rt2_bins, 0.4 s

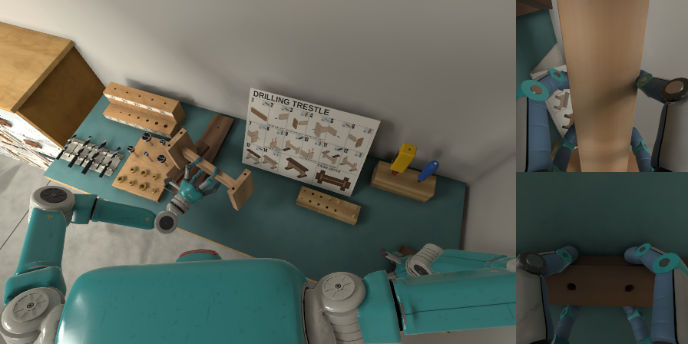R 135 -550 13, -1 0 -100, 21 -98 0, 69, tips 0 -42 123, 40 0 123, 0 40 123, -38 0 123. L 469 31 160, 79 -61 -2, 44 54 71, 78, tips 0 48 123, 44 0 123, 0 -43 122, -49 0 122. Base. Camera 28 -166 1025, 44 4 -90, -4 -100 -7

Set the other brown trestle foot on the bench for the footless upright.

0 131 130 146 128 128 128 146 128 128 128 128 128 128 128 128 128 128 128 128 128 128 128 128 128 128 128 128 128 128 128 128 128 128 128 128 128 128 128 128 128 128
